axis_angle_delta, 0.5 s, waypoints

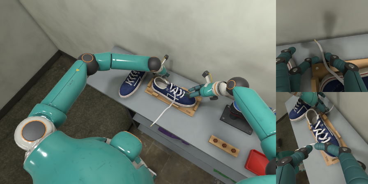R 533 -102 939, 0 59 -81, 86 -41 -29, 30, tips 0 -32 145, 12 -8 133, -12 37 146. L 629 109 828, 44 1 -90, -17 -98 -10, 42, tips 0 16 146, 12 -72 146, -12 -14 147. Base. Camera 144 -131 1693, 31 31 -90, 54 -84 -10

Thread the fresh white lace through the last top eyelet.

right position: 0.0 0.0 0.0; gripper: 2.9; thumb: 0.0 -0.1 0.0; index: 0.0 0.0 0.0; middle: 0.0 0.1 0.0
left position: -6.4 -0.1 11.5; rotation: -0.36 0.11 0.93 32.0; gripper: 4.2; index: 0.0 0.0 0.0; middle: 0.0 0.0 0.0
base: 0.0 0.0 0.0
